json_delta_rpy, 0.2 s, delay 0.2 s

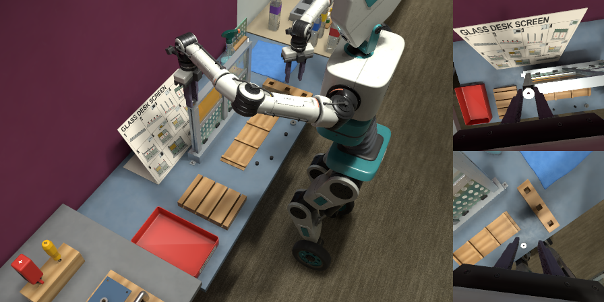R 330 -144 926, 0 0 -100, -71 -70 0, 50. L 568 317 1060, 0 0 -100, 0 -100 0, 29. Base. Camera -97 1227 2108, 32 -56 -77, -87 -49 -1

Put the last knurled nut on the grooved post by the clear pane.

{"right": {"position": {"x": -17.7, "y": 24.8, "z": -36.9}, "rotation": {"roll": 0.2, "pitch": -0.2, "yaw": 5.1}}, "left": {"grip": 0.00}}
